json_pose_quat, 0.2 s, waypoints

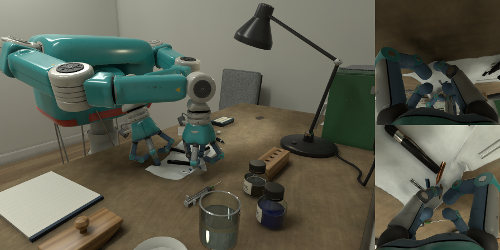R 575 -50 13, 0 0 -100, 89 45 0, 6, tips 0 0 123, 19 0 91, 0 20 91, -19 0 91. L 468 -100 12, 38 10 -92, -76 60 -25, 6, tips 0 0 123, 20 0 91, 0 -19 91, -19 0 91. Camera 930 -500 315, -63 72 -31, 75 66 -1
{"right": {"position": [0.575, -0.050, 0.013], "rotation": [0.000, 0.525, 0.851, 0.001], "gripper": 0.006, "thumb": [0.000, 0.000, 0.123], "index": [0.019, 0.000, 0.091], "middle": [0.000, 0.020, 0.091], "ring": [-0.019, 0.000, 0.091]}, "left": {"position": [0.468, -0.100, 0.012], "rotation": [0.193, -0.447, 0.872, -0.044], "gripper": 0.006, "thumb": [0.000, 0.000, 0.123], "index": [0.020, 0.000, 0.091], "middle": [0.000, -0.019, 0.091], "ring": [-0.019, 0.000, 0.091]}}

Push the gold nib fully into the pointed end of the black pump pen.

{"right": {"position": [0.576, -0.050, 0.013], "thumb": [0.000, 0.001, 0.123]}, "left": {"position": [0.468, -0.100, 0.010], "rotation": [0.192, -0.447, 0.873, -0.042], "gripper": 0.011, "thumb": [0.000, 0.004, 0.125], "middle": [0.000, -0.020, 0.091], "ring": [-0.020, 0.000, 0.091]}}
